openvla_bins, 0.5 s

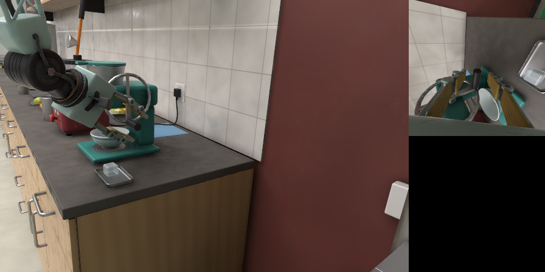R -218 -33 887, 37 31 87, -50 86 -9, 70. Camera 372, 6 -95 -29

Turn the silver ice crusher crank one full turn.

132 130 135 128 128 127 102
